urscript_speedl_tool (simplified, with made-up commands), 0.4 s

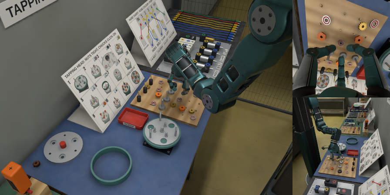R 156 771 895, 0 100 -1, -63 0 -77, 35, tips 0 -25 152, 22 13 153, -22 13 153. Base. Camera 846, 0 68 73, 100 1 0

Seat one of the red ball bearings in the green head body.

speedl(in_tool([0.004, -0.001, 0.056, 0.01, -0.01, -0.58]), a=5)
rq_move(196)
set_thumb([0.000, 0.000, 0.000])
set_index([0.000, 0.000, 0.000])
set_middle([0.000, 0.000, 0.000])
set_base([0.000, 0.000, 0.000])
